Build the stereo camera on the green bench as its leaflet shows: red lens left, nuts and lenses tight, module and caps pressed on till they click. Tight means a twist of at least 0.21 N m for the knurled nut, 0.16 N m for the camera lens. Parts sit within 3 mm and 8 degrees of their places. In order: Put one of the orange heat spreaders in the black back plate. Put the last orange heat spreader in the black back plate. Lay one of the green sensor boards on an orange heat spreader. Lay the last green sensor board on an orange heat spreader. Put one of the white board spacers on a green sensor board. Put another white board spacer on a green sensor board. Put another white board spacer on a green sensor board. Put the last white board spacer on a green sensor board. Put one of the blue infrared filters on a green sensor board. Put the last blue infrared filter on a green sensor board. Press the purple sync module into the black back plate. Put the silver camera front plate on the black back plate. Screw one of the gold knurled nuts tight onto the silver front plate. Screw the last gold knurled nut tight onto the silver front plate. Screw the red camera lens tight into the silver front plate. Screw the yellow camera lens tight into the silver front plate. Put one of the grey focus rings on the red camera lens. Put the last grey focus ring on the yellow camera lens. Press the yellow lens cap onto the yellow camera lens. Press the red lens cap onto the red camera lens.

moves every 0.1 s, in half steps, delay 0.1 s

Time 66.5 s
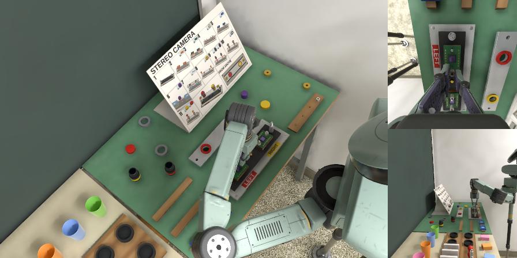C557 R508777393500600500424500565011e484731307

R500516500
R500514500
R500512500
R500518500
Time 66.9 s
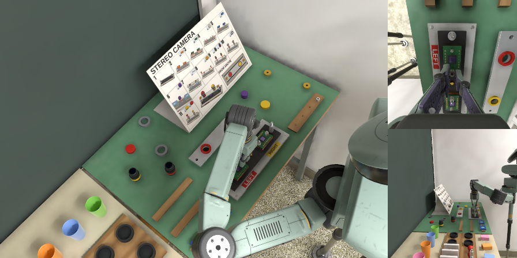C557 R508780393500600500424500565011e484732307

R500526500
R500522500
R500516500
R500508500
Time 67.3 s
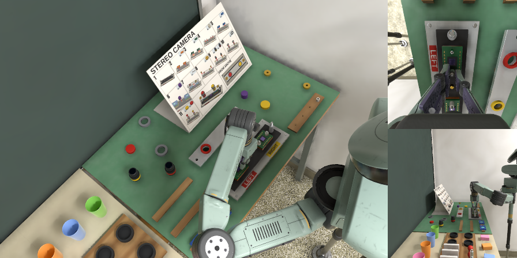C557 R508784393500600500424500565011e484734307

hold
hold
R500502500500500500514
R500502500500500500509
hold
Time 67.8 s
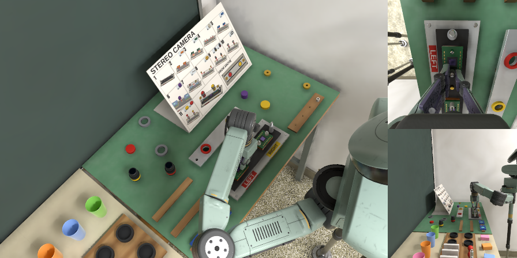C557 R508785393500600500424500565013e484734306

hold
hold
hold
R500488500
R500474500
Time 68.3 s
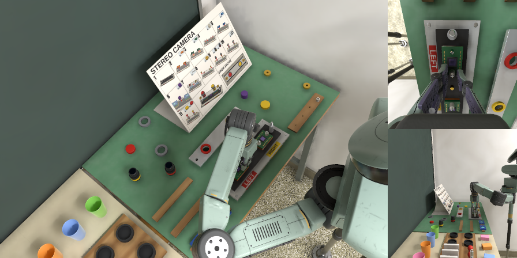C557 R508784393500600500424500565020e484734306

R503460503500498500500
R511452509500494500508
R527456522500490500500
R542464537500486500500
